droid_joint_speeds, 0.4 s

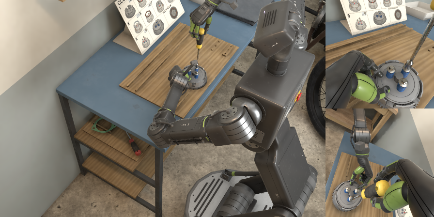R joints 109 71 -104 110 117 -61 -36, 425 -245 277, 1 -1 -100, 35 94 -1, 28, tips 14 24 125, 24 67 126, 6 68 126, -10 40 66, -21 39 59. L joints 52 11 -84 85 -146 35 -101, 442 -182 57, -21 -61 -76, -94 33 0, 12, tips 18 -27 124, 17 -64 125, 7 -44 73, -10 -41 65, -21 -39 59. Torso joints 465. Base. Camera -168 980 1434, 34 -53 -78, -84 -55 1

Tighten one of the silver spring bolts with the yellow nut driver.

[0.22, 0.12, -0.16, 0.63, -1.39, 0.09, 2.49, 0.88, 0.005, 0.026, -0.012, -0.004, -0.012, -0.007, 0.000, -0.011, -0.006, 0.000, 0.000, -0.006, 0.001, 0.000, -0.007, 0.00, 0.00, 0.00, -0.01, 0.01, -0.01, -0.01, 0.86, 0.000, 0.000, 0.000, 0.000, 0.000, 0.000, 0.000, 0.000, 0.000, 0.000, 0.000, 0.000, 0.000, 0.000, 0.000, 0.000, 0.000, 0.000, 0.000]
